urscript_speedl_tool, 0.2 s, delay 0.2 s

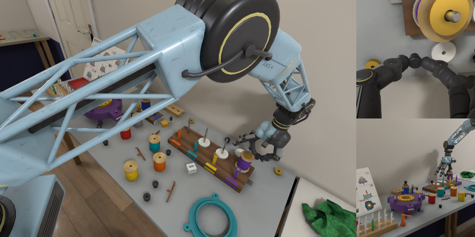R 397 570 491, -4 100 5, -68 -6 73, 17, tips 0 -22 175, 30 102 173, 0 18 178, -30 106 171. Base. Camera 645, 5 63 78, 100 -8 0

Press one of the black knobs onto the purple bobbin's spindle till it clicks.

speedl(in_tool([0.118, 0.051, -0.159, 0.01, 0.02, -0.16]), a=5)
rq_move(250)
set_thumb([0.000, 0.000, 0.000])
set_index([0.000, -0.012, 0.004])
set_middle([0.000, 0.000, 0.000])
set_ring([0.000, 0.000, 0.000])
set_base([0.000, 0.000, 0.00])
